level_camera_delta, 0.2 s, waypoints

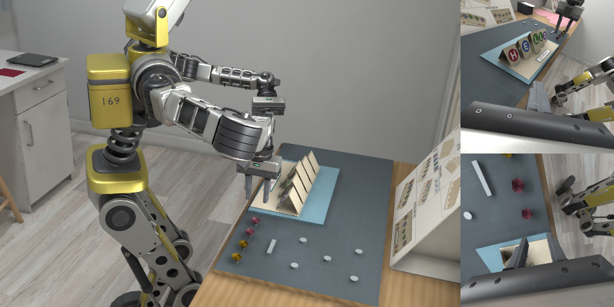R 97 737 1250, 0 100 0, -94 0 33, 37. L 159 709 1653, 7 47 -88, -100 0 -8, 0. Base. Camera 817, 1 44 90, 100 -3 0

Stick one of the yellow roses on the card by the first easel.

R485500446499499501500 L500499500500500500500 B500500500
